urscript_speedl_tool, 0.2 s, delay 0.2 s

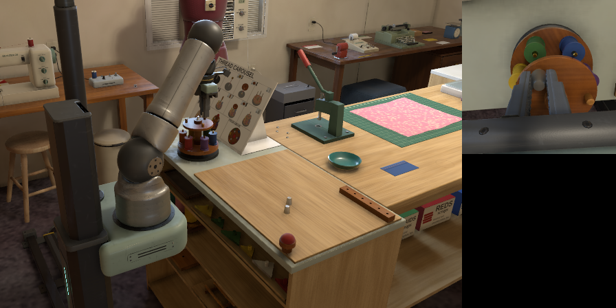R -80 636 1657, 0 100 0, 53 0 -85, 16. Base. Camera 786, 1 44 90, 100 -3 0

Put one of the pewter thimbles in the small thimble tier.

speedl(in_tool([0.000, 0.000, 0.006, 0.00, 0.00, 0.00]), a=5)
rq_move(255)
set_base([0.000, 0.000, 0.00])
